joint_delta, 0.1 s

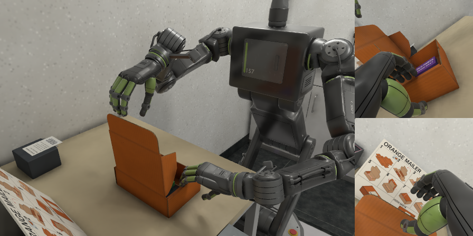R joints 68 15 -42 91 19 -87 39, 644 -75 1109, 38 2 -93, 92 5 38, 53, tips 15 13 124, 21 81 125, 3 80 125, -13 81 121, -28 83 109. L joints 44 25 -39 67 110 -64 -77, 546 55 872, 8 -57 -82, -11 81 -57, 52, tips 15 -13 124, 21 -80 125, 4 -80 125, -13 -81 121, -28 -83 109. Torso joints 414. Base. Camera 1034 438 1402, -66 -61 -44, -67 74 -2

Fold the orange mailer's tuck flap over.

R495504501511498494503497t500504500i500497500m500496500r500498500l500497500 L497502500507500500502499t500500500i500499500m500499500r500500500l500501500 B500500500
